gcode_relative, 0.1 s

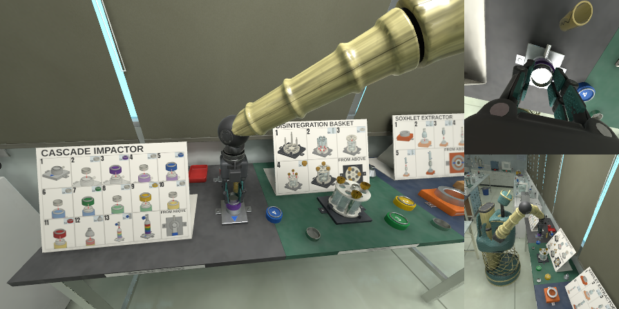R 528 61 84, 0 0 -100, 23 -97 0, 37. Base. Camera 140 12 472, 85 12 -51, 14 -99 0

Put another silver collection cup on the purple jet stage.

G91 G1 X-0.1 Y0.4 Z-1.3 A0.0 B0.0 C0.0 S57.9
